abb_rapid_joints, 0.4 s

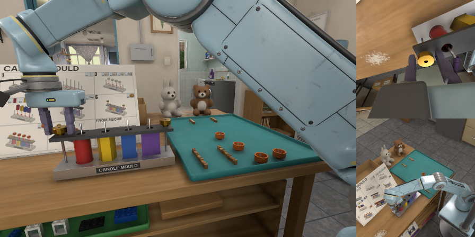R joints -57 41 -3 62 -25 92 37, 408 513 111, -1 0 -100, -16 -99 0, 37. Torso joints 350. Base. Camera -26 321 232, 94 -23 -25, -24 -97 -1
MoveAbsJ [-57.0,41.3,-2.5,62.0,-25.5,92.0,36.8], vmax, fine, tool0;
g_MoveTo 37.1;
Set_torso [349.6];
Set_base [0.0,0.0,0.0];

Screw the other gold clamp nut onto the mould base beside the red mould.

MoveAbsJ [-51.8,39.3,9.3,66.2,-32.1,89.6,-8.1], vmax, fine, tool0;
Set_base [0.0,-0.1,0.0];
